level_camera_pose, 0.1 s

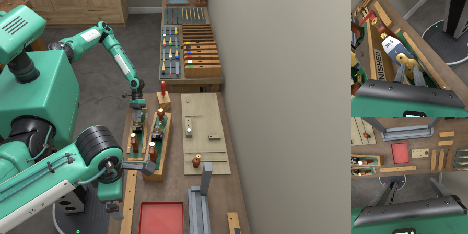R -152 593 251, 0 100 0, 12 0 -99, 110. L -233 1048 886, 0 71 -70, -66 53 54, 24. Base. Camera 1116, -1 76 65, 100 1 0
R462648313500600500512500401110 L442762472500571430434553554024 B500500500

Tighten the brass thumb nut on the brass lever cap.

L442762472500571430435553554019
